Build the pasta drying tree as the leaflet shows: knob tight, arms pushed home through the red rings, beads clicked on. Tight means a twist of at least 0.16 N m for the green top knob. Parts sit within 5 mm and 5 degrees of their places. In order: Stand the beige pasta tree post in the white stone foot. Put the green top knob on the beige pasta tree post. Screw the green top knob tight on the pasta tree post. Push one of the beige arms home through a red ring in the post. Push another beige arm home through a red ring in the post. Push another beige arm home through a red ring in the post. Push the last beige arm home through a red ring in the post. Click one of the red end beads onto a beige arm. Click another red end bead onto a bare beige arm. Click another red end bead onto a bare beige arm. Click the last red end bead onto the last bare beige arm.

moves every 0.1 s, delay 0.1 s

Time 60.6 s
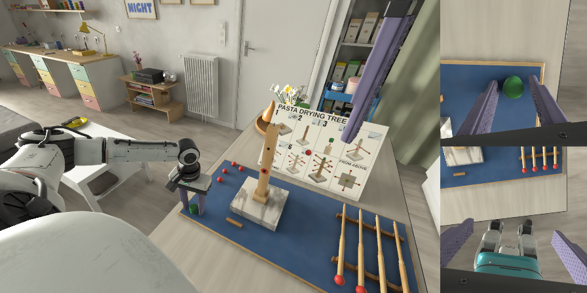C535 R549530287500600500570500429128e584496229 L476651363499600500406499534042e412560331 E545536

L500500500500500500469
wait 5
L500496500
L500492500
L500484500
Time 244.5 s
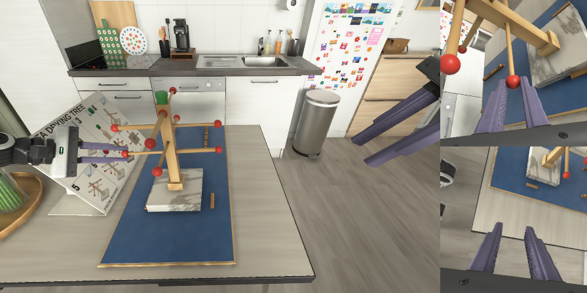C535 R562551320452585521496475597036e631535255 L427593372570547554506571430022e371548262 E500536

L505502499
hold
L506503499
hold
hold
L506503499
L507503499
hold
L508504499
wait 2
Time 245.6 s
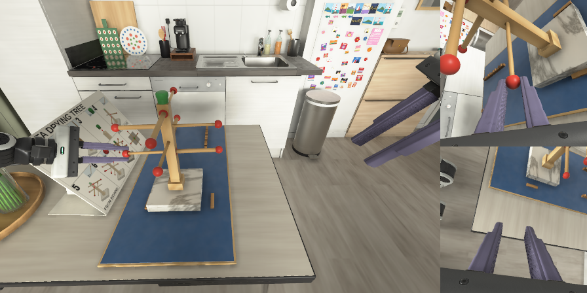C535 R562551320452585521496474597036e631535255 L428593372569547554506572430022e372548262 E500536

L507503498499502501500
L506502498499502502500
L505500498498502503500
L504498498498502503500
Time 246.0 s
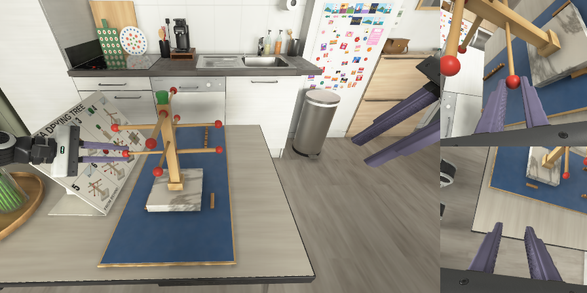C535 R562551320452585521496475597036e631535255 L428593372569549554504571430022e371547262 E500536

L502497498499502503500
L499497498499502503500
L495497498499502502500
L491497499500501501500
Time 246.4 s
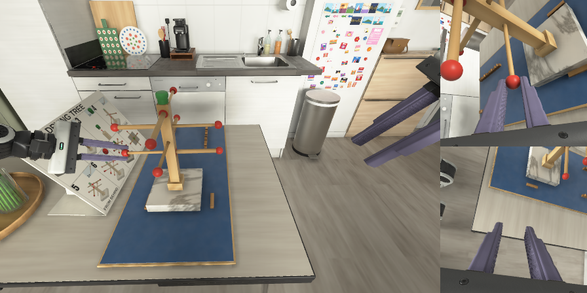C535 R562551320452585521496475597036e631535255 L427591371568553551499570429022e371546263 E500536

L491498500
L492499500
L493499500
L496500500
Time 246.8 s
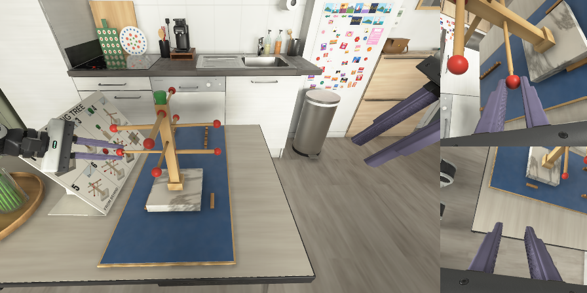C535 R562551320452585521496475597036e631535255 L424590371568553551499570429022e371545263 E500536

hold
hold
hold
hold
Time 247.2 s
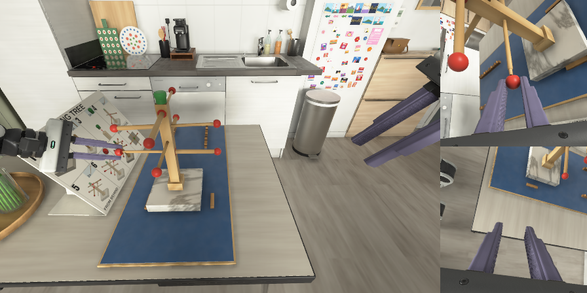C535 R562551320452585521496475597036e631535255 L423591371568553551499570429022e371545262 E500536

L500499501500499500500e499494498
Re500497499 L501498501501497500500e498495497
L502499500
L503501500
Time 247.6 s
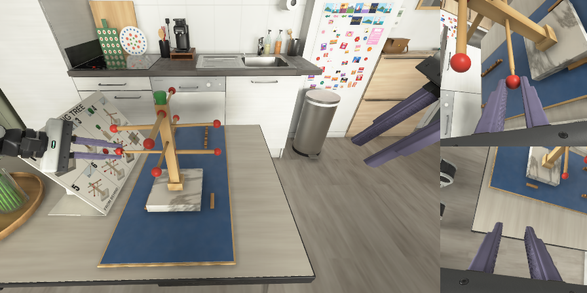C535 R562552320452585521496475597036e631536255 L423590371566553553501571429022e371545262 E500536

L504501501
L505501500
L504502500500500498500
L502504500500500497500
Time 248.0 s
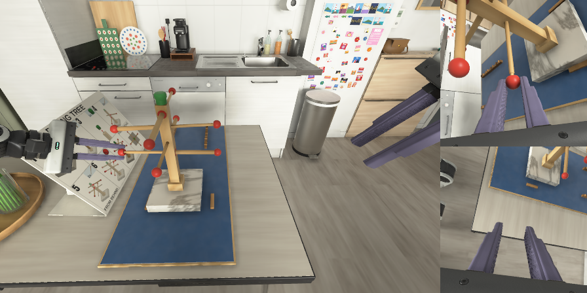C535 R562552320452585521496475597036e631535255 L425591372567552553501571429022e371545262 E500536

L501506500500500497500
L501506500500500496500
L503505500
L505503500
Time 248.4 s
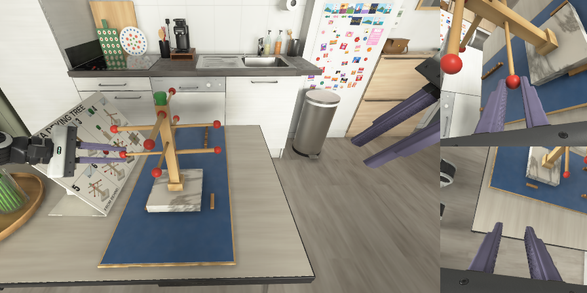C535 R562552320452585521496475597036e631535255 L426593372569549553505571429022e371547262 E500536

L506501500
L506502500
L505502500
L505503499
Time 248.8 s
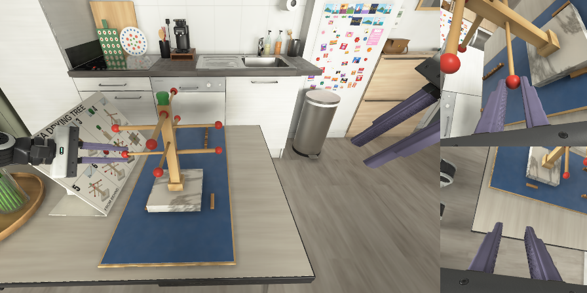C535 R562552320452585521496474597036e631535255 L427593372569548554505571430022e371547262 E500536

hold
L504503499
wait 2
L505503499
L506503499
L506504499
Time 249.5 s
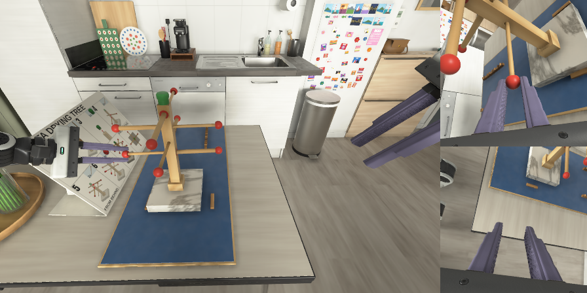C535 R562552320452585521496474597036e631535255 L427593372569548554506571430022e371547262 E500536

hold
hold
L506504499
L507504499
L508504499
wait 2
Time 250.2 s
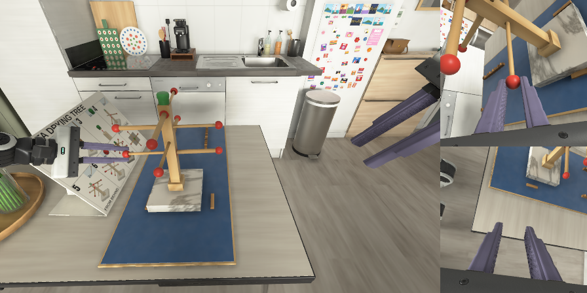C535 R562552320452585521496474597036e631535255 L428593372569548555506571430022e371547262 E500536

L507503498
L507502498499502501500
L505500498499503503500
L503498497499503504500
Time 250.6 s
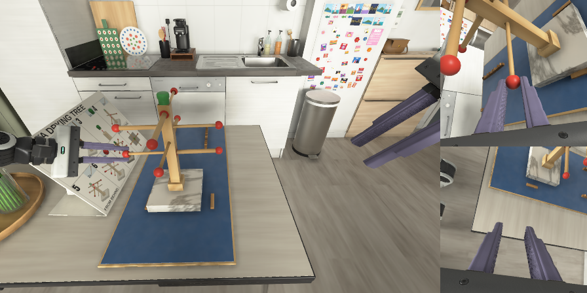C535 R562552320452585521496475597036e631535255 L428593372568549554505571430022e371547262 E500536

L499498498499502503500
L495497499
L491497499500501501500
L490498499
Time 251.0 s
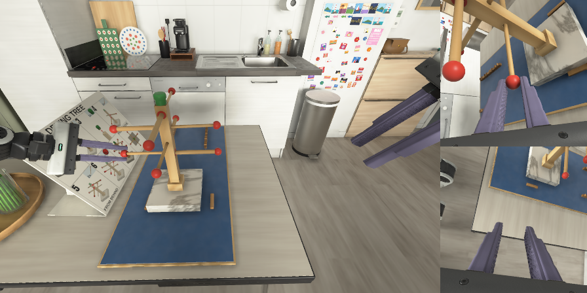C535 R562552320452585521496475597036e631535255 L426592371568552552500570429022e371546262 E500536

L492499500500500500500
L496500500
L498500500
hold
